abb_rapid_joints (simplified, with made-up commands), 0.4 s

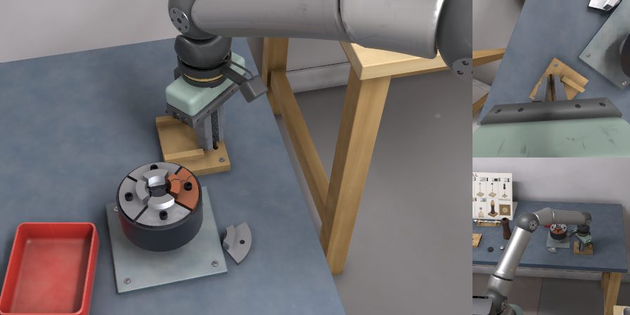R joints 23 47 -29 77 24 65 -2, 510 -386 32, -2 5 -100, 80 60 1, 12. Torso joints 469. Camera 638 256 768, -16 -62 -77, -97 24 1
MoveAbsJ [22.6,47.1,-28.9,77.0,24.3,64.9,-2.3], v10, fine, tool0;
g_MoveTo 12.3;
Set_torso [469.2];

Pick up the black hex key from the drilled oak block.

MoveAbsJ [22.5,47.1,-29.0,77.1,24.1,64.8,-2.2], v10, fine, tool0;
g_MoveTo 0.3;
